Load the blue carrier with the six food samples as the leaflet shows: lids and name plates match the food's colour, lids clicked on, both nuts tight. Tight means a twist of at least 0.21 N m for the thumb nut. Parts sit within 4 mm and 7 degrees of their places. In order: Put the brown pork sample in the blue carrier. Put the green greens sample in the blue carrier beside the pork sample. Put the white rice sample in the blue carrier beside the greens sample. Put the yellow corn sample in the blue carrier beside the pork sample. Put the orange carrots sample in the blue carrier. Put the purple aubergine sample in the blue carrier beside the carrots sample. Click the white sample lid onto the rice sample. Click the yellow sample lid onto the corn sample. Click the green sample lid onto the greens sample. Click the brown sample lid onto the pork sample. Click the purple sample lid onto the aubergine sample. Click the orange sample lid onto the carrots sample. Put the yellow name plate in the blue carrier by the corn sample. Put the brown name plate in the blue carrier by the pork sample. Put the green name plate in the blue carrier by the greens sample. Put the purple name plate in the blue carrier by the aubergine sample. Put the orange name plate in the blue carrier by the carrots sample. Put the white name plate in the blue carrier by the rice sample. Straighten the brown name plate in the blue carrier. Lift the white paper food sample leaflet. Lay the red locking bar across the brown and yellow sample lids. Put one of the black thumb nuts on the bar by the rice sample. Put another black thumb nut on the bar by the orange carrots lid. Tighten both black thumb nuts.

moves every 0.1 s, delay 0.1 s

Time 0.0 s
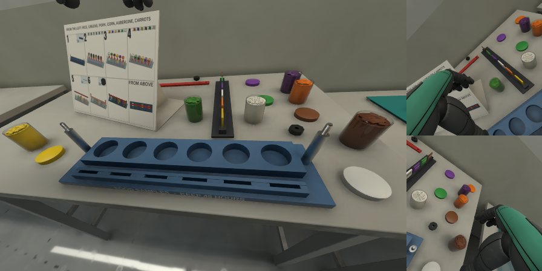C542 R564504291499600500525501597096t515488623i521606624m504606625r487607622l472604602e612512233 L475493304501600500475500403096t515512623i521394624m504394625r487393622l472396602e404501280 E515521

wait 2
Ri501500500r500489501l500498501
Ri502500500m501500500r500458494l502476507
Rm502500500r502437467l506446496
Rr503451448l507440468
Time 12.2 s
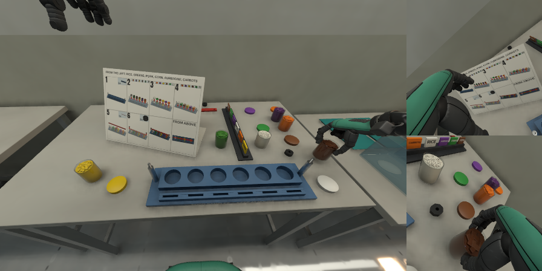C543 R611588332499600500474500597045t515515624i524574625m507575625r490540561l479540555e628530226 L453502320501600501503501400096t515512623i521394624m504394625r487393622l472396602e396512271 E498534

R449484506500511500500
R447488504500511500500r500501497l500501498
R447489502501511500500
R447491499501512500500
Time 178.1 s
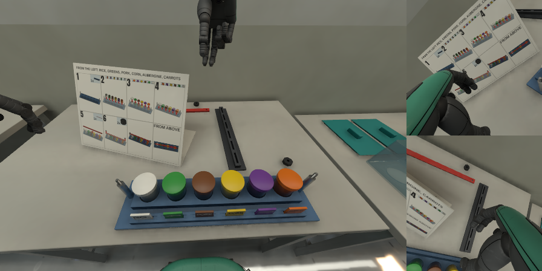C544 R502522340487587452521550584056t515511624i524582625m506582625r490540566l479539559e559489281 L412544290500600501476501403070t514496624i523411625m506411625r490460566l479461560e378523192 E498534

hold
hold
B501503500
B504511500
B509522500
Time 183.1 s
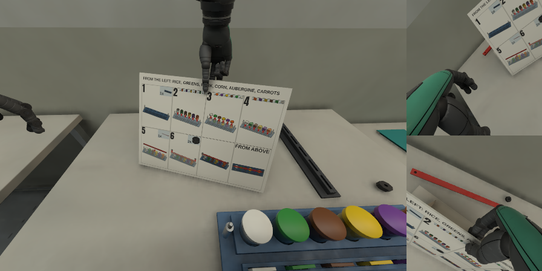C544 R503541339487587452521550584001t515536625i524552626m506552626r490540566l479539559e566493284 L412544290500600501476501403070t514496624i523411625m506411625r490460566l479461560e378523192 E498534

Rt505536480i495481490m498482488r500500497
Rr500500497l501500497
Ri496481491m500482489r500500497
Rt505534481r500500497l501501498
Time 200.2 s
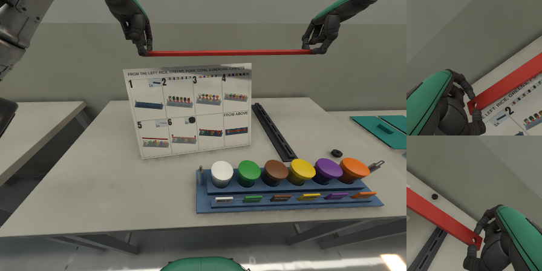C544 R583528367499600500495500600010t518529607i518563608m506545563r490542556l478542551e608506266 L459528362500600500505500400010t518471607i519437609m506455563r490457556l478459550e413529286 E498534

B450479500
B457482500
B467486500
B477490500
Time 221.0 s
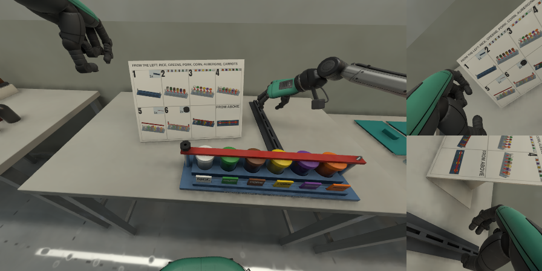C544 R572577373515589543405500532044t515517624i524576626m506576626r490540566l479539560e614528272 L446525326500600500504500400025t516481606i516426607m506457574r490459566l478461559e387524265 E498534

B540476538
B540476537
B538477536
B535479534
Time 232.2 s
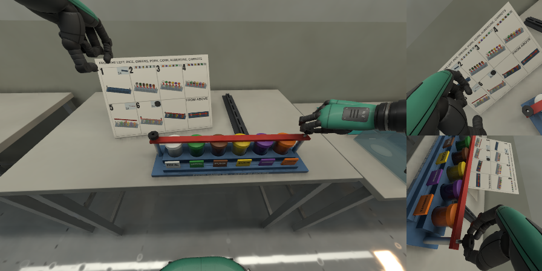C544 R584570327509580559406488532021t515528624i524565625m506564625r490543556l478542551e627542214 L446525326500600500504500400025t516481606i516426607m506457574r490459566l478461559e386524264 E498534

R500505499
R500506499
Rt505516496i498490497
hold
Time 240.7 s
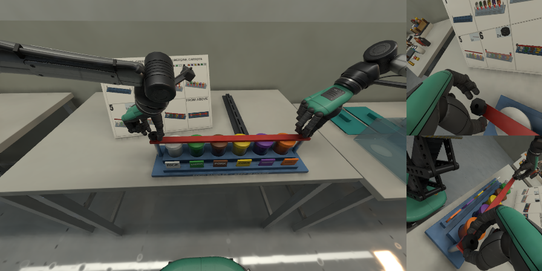C544 R584572328499600500405499470023t515527624i524565626m506565625r490541564l479539558e620526258 L462572325501600500584499446040t515481624i524426625m506427625r490460565l479461559e407505276 E498534

R500500500500519499500r500500497l500500498 L500500500t500490500i500511500m500510500
R500500500500533499500l500500498 Lt500497499i499502499m500502499
R501501499500545500500r500500497l500501498 Lt501484495i498507497m500507496r500499498l500500498
R501501499500551500500 L501500499500507500500t503473490i498512495m500512494r500500497
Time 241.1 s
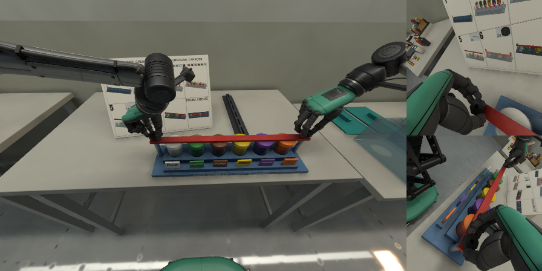C544 R584572328500600499400500503022t515527624i525564626m507565625r490541560l479540555e624529248 L462572325501600500584499446025t515475625i524434626m506435626r490460566l479461559e407506277 E498534

R501501499500553500500r500501497l500501498 L501500499500520500500t503470489i498515495m500514494r500500497l501500497
R501501499501554499500 L500499500500535500500t503470488i498517494m500516493r500500497e474502481
R500501499501554499500 L500499500500548500500r500500497l501499497
R500501499501554500500t505531488r500501498l500501498 L500499500500555499500r500500497
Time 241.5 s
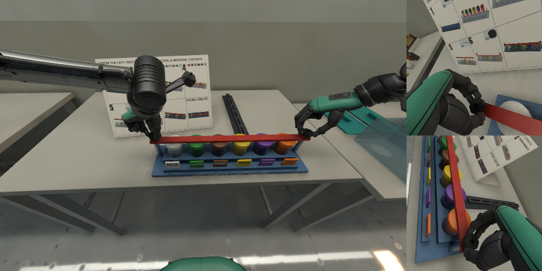C544 R584573328500600499430501571022t515528624i525564626m507565625r490541557l478541552e628534233 L462572325500600500560500420022t516472624i525435625m506435625r490460562l479461556e398507270 E498534

R500501499500554500500 L501499500500557499500r500500497l500500498e459519462
R500501499500552500500 L501499500500556499500r500499497l500500498
R500501499500549499500 L501499500500553500500
R500501499500547499500 L501499499500550499500
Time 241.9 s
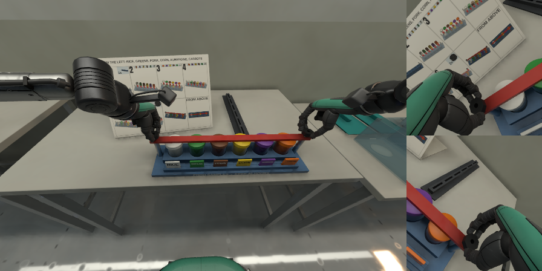C544 R584572328499600499497501600022t514528624i525564626m507565625r490542556l478542551e628535231 L462572325500600499484499401022t516472624i525435625m506435625r490459559l479460553e383515256 E498534

R500501499500545499500 L501499499500548499500r499499498l500499499e490514488
R500501500500544500500e493483533 L501499500500547499500e497506495
R500501500500544500500 L501499500500547499500e500511506
R500501500499544499500t507531487i496482493r499501500e486479541 L501499500500547499500r500499499l500499499e504521516
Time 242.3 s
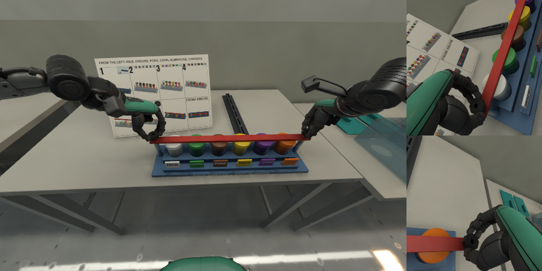C544 R584573328498600500550501586022t514528624i525564626m507565625r490542556l478542551e627532240 L462572325500600499431499427022t515472624i525435625m506435625r490459557l478459552e381520253 E498534

R499501500498546499500 L501499499500549499500
R499501500498549500500 L500499499500554500500
R499501500499552500500e475483542 L500499499500557499500
R498502500499553500500e472477538 L500499500500558499500
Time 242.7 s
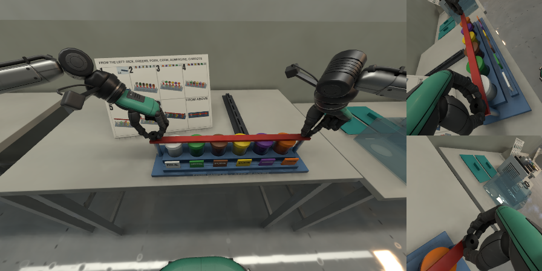C544 R584573328498600500593502537022t516527624i524564625m507565625r490543556l478542551e620524256 L462572325499600500401499489022t516472624i525435625m507435625r490458556l478458551e384526261 E498534

R498501500499546499500e473474530 L500499500500557499500
R499501500499526499500 L500499500500557500500
R499501501499509500500e493490506 L500499500500558500500e541495533
L500499500500558501500
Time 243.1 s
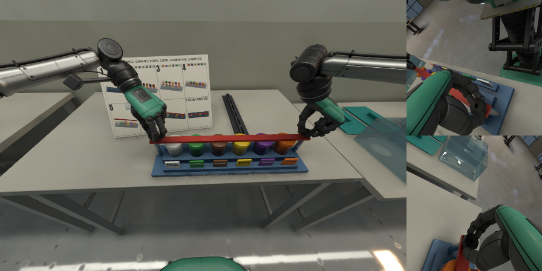C544 R584573328500600501597500478022t516528624i524565626m507565625r490543556l478542551e612516267 L462572325501600501425500566022t516472624i525435625m507435625r490458556l478458551e398528277 E498534

L500499500500557501500e539489522
L500500500500557501500e536478515
L499499500500549501500e529471508
L499499500500528501500
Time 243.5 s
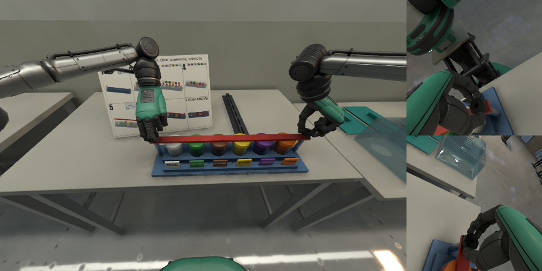C544 R584573328500600500597500476022t517528624i524565626m507565625r490543556l478542551e611514267 L462572325501600500497500600022t516473624i525435625m507436625r490458556l478458551e414523286 E498534

hold
hold
Rt504530488i497482494
hold
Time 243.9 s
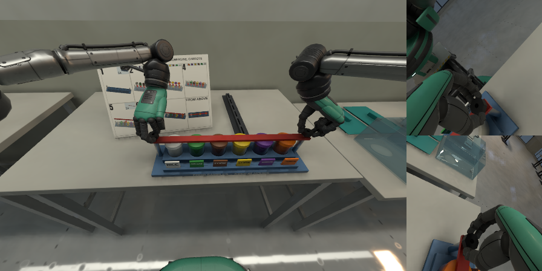C544 R584572328500600500597500476022t517528624i524565626m507565625r490543556l478542551e611514267 L462572325501600500522500598022t517473624i525435625m507436625r490458556l478458551e418519287 E498534

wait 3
Rt502519495i498489497m499491497 L499499501501501500500t501481494i497510497m499509497
R499501500499498500500t500503500i500498500m500498500 L499499500501499500500t500497500i500502500m500502500
R499501500499486500500t500499500i500501500m500501500 L499499500501486500500t500501500i500499500m500499500e494497497
R499501500500471500500t500499500i500501500m501501500 L499499501500470500500t500501500i500499500
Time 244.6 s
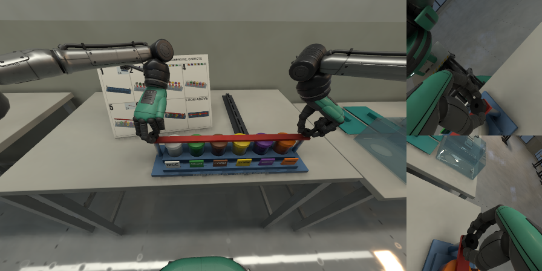C544 R584572328500600500598500479024t516526624i524566626m506566626r490543556l478542551e611515266 L462572324501600501520499598025t516474624i525434625m506435625r490458556l478458551e416518286 E498534

R499501500500458500500t500498499i500502499m501502499 L499499501500457500500t501501499i500498499m500498499
R500500500500451500500t500498500i500502500m500502500e524511466 L499500500500449500500t501502499i500498499m500499499e470501485
R500499499500448500500t499493500i500507500m500507500r500499502l500499502 L500500499500445500500t500507500i500493500m500493500r500501502l500501502
R500499499500447499500t499492500i499509500m500511500r500499504l500499503 L500499499500445500500t499508501i499491501m500490500r500501504l501502503e462497473
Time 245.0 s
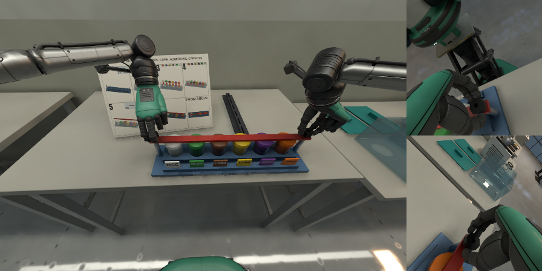C544 R584573328499600499592501539030t517524624i524569626m507569625r490543556l478542551e621520253 L462572325499600501458498591030t517476623i525432625m506431625r490458556l478458551e406519280 E498534

R501500499500447499500t499494500i499506500m500508500r501497505l501498506 L500500499500445499500i499494501l501502505
R501500499500447500500m500502500r500499506l501499504 L500500500500445499500t499502500m500497500r500501506l500501503e461498466
R501499499500447500500r500500504 L500500500500444499500
R501499500500447500500r500501503l500500502 L500499500500444499500m500501500r500500505l500500502e469495461
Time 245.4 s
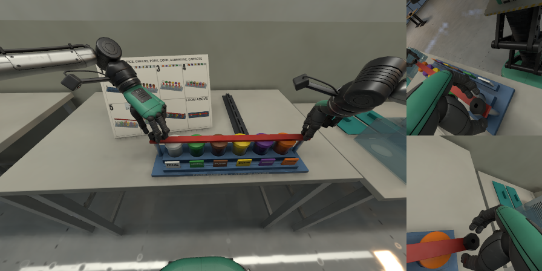C544 R584573327500600499539501592044t516517624i523576626m507577625r490540563l478540556e627532236 L461572325499600500406499534045t515483624i524424626m506423625r490460562l478461556e391518268 E498534

R502500500500448500500r500500502 L500500499500445499500r500500502
R502499500500448501500l500500502 L500500499501446499500i499500500r500500502e481490466
R502499501500452501500r500499501 L500500500501450500500l501500502
R501499501500456501500 L501499500501455500500e496482481
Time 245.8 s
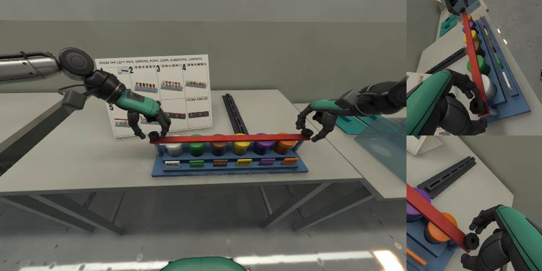C544 R584573328501600499475501597044t515517624i523576626m507577625r490541565l478540558e628537230 L461572325499600500406499467044t515483624i524424626m506423625r490460566l478461558e384515257 E498534

R500500500500459501500r500500501l501499501 L501500499501457500500
R500500500500460501500 L501500499501459500500e500495496
R501499500499460501500 L500500500501459500500e500506505
R500500500499457500500 L499501500500455500500e505508515
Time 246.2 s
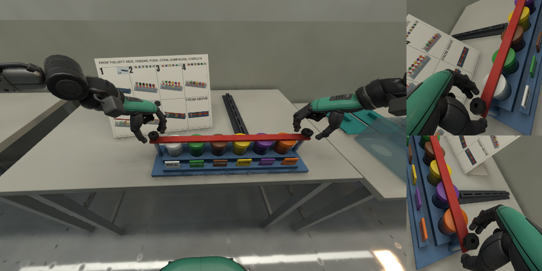C544 R584573328501600501424500565044t515517624i523576626m507577625r490540566l479539559e627534234 L462571325500600500442500418044t515483624i523424626m506423625r490460566l479461559e383510251 E498534

R499500501500451500500 L500500501500450500500
R499500501500448501500 L500500501501446501500
R500500501499447501500t500501500i500498500m500499500 L501500501501445501500t500499500i500502500m500501500
R500500501499455500500t500507500i500492500m500493500 L501500500500454501500t500494500i500507500m500506500e535481530
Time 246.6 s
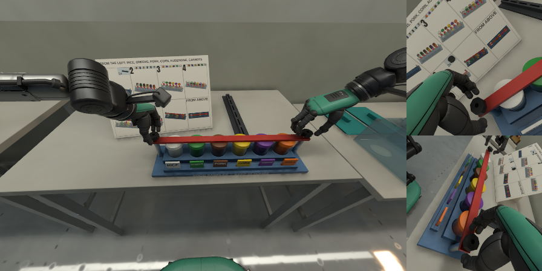C544 R584573328500600501400500494044t515517624i523576626m507577625r490540566l479539560e621524254 L461572325502600500518500402044t515483624i523424626m506423625r490460566l479461559e392507263 E498534

R499500500500466500500t500512500i500487500m500488500e483490529 L500500499500466501500t500488500i500512500m500512500
R499500499500481500500t500511500i500486500m500488500 L499499499500480501500i500513499m500512500
Rt500510500i500493499 Lt500490500i500506499m500511500
R500500499499500499500t499500500m500499500 L500500499499500501500t500499499i500502499m500501499
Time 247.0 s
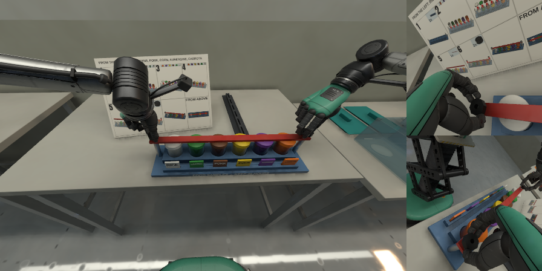C544 R584573328499600501411499455026t516525625i524566627m507566626r490540566l479539560e617521261 L462572325502600501556500417026t515475624i524434626m506434625r490460566l479461559e399503268 E498534

R501500500499502499500t501514496i499490497m499494497r500500498l500500499 L500500499499502501500t501486496i499508498m500505497r500500498l500500499
R501500500500511499500t503526491i498484495m499489495r500500497l500500497 L500500499499511501500t502477492i498513496m499510495r500500497l500500497
R501499499500523499500t504533487i497481493m499485493r500500497 L500499499500524500500t502478493r500500497
R501499498501537500500t504531488i497480493m499487494r500500497l501500497 L500499499500538499500t502477493i498514496m500511496r500500497l501500498e471514476
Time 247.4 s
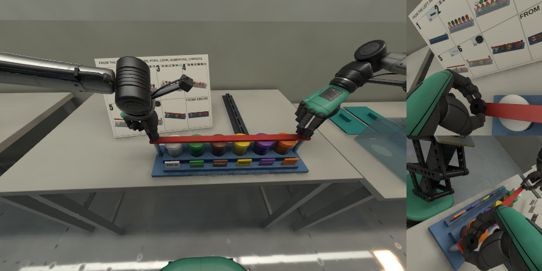C544 R584573328500600500408500460022t515527624i524565626m506564625r490540564l479539558e618522260 L462572325501600500552500415024t515474624i524435625m506435625r490460565l479461558e399503268 E498534

R501499499501548500500t505531488i496479493m499485494r500500497 L500499500500549499500t502474491i498515495m500512495r500500497l501499498
R501499499501553500500t506531488r500500497l501501498 L500499499500554500500t502471489i497517494m500513494r500500497l501499498
R501499499501552500500t507531488r500500497l500500498 L500499499500553500500t503469488m500514494r500500497l500500498e473522472
R501499499501549500500 L500499499500551499500i496518494r500500497l500500498
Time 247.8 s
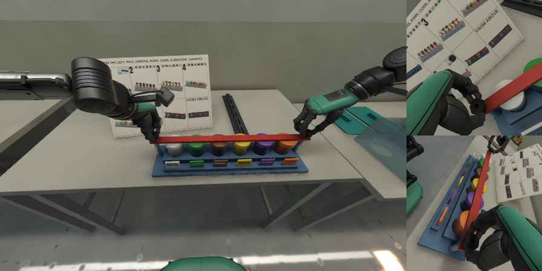C544 R584573328500600500402500521021t512528624i524565626m505563625r490540561l479539555e625528245 L462572325500600499491499400022t516473624i525435625m506436625r490460561l479460555e386511258 E498534

R501500499501547500500t507531487i497478492r500501497l500500498 L500499499500548499500l500500498
R501500499501546500500 L500499500500547499500r500499498l500499498
R500499499501547500500 L500499500500548499500e499522509
R500499499500548500500r499501499l500501499e501507491 L500499500499549499500e504527517
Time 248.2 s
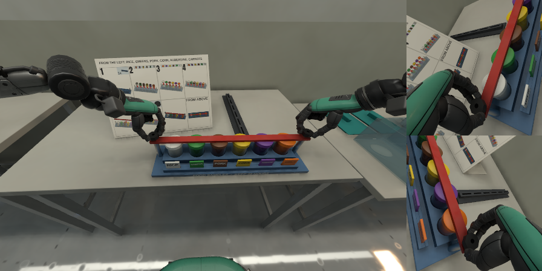C544 R584573328500600500443500582021t514528624i523565626m505563625r490541557l479540552e628536230 L462572325499600500424499435023t516473624i524435626m506435625r490459558l479459552e381520254 E498534

R500500499500550499500 L499499500499552499500r499499499l500499499
R500500499500553499500 L499499500499555499500
R499499498501555499500r500501499l500501499 L499499499500557499500
R499499499501556500500e494477535 L499499499500558499500t501471489r500499499
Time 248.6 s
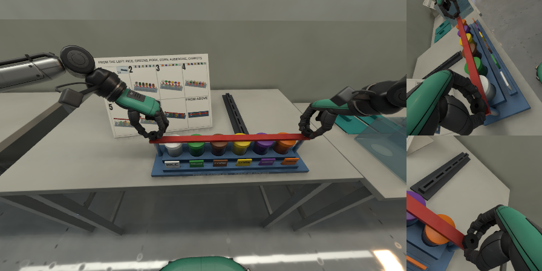C544 R584573328500600499502501600021t514528624i523565626m505562625r490542557l478541552e628535231 L461572325499600500400499494023t517472624i524435626m506435625r490459557l478458551e385526262 E498534

R499499499500556500500 L499499500499558499500
R499500500500556500500e483465549 L499500500499558500500e541497537
R498500500499556499500 L499500500500558500500
R498499500499556499500 L499499500500558501500e540495527
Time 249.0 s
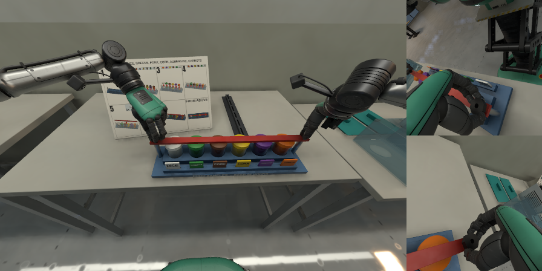C544 R584574328498600500580501561021t514527624i523565626m505562625r490542556l478541551e622522252 L461572325500600501436499577023t516472624i523435626m506435625r490458556l478458551e403527281 E498534

R498500500499556499500 L500500500499557501500e539484520
R498500500499556500500 L500500500500557501500e536474514
R498500500499542500500t508532487m501487494r500501500 L499499500500543501500e524476506
R498500501499521500500 L499499500500521501500
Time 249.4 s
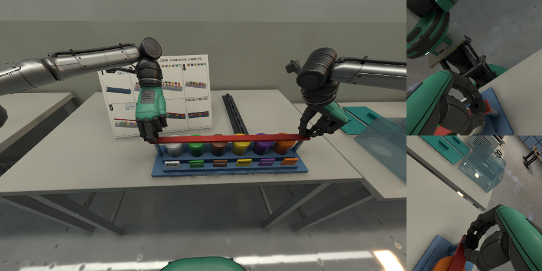C544 R584573328499600500600501495021t513527624i523565626m505562625r490542556l478541551e614517264 L462573325500600501503499600023t516472624i523435626m506435625r490458556l478458551e414522286 E498534

hold
hold
R499500501501500500500t505523493i498484495m500491496 L499500501500500500500t500478493i499513496m499511496r500499500
R499500501501498500500t501507499i499495499m500497499 L499500501499499499500t500494499i500504499m500503499r500499500
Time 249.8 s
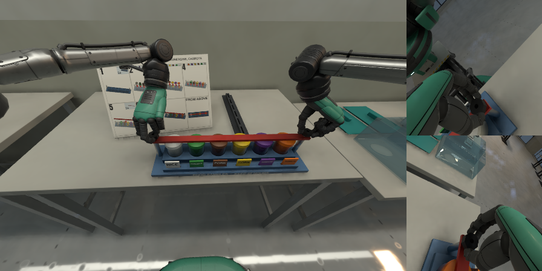C544 R584573327499600499597500476021t515527624i523565626m506562625r490543556l478541551e611517268 L462572325500600501521499598023t516473624i523435626m506435625r490458556l478458551e417518287 E498534

R499500501501485500500t500499500i500501500m500501500 L499499501500486499500t500501500i500499500m500499500r500501500e495499498
R499500501500470500500t500499500i499501500m500501500 L499500501500470500500t501501500i499498500r500501500
R499500501500456500500t500498500i499501500m500502500e520505472 L500500500500456500500t501501500i499498500m500499500e478501490
R499500501500448500500t500498500i500502500m500502500 L500500500500448500500t501502500i499498500m500499500
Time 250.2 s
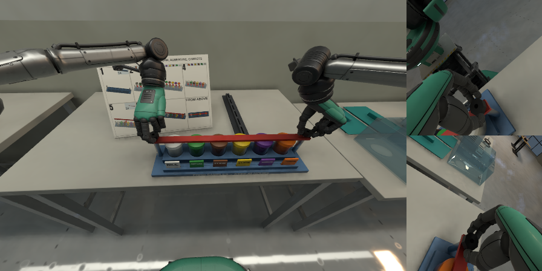C544 R584573327499600500600501497025t514525624i524567627m506564625r490543556l478541551e614517264 L462572325500600501501499600027t514475624i524433626m506433626r490458556l478458551e415519286 E498534

R499499500501444500500t500494500i500507499m500506500r500499502l500499501 L499499500500444499500t501505500i500494500m500494500r500500502l500501501e463499478
R500499499501444500500t501491500i500512499m500512500r500498503l500499504 L499500500500444499500t501508500i500491500m500491500r500500504l500502504
R500499499500444499500t501494500i500508499m500511499r500499503l500499503 L500500499500444499500t500506500r500501503l501503504
R501500499500444499500i500503499m500505500r500499506l501499505 L500499499500444499500r500501506l501501505e461498465
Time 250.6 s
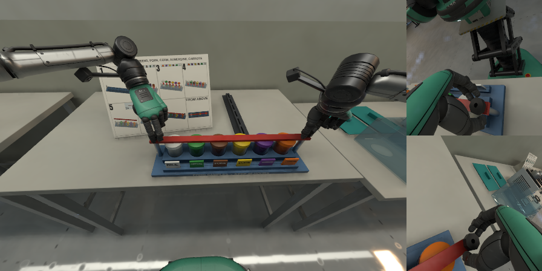C544 R584573327499600499567501575042t515518624i523577626m506575625r490541558l478540553e626528242 L461572325500600501425499566041t516481624i523425626m506425626r490458559l478460553e397519274 E498534

R501500499500444500500i500499500r500499505l501500503 L500499500500444499500i500499499
R501500499500445501500r500500503l500501503 L500499500500444499500r500500504l500500503e470494461
R501500500500446501500m500499500r500500502l500500502e501514482 L500500499500445499500r500500502
R501499501500447501500r500500502 L501499499501446499500r500500502l500500502e482488466
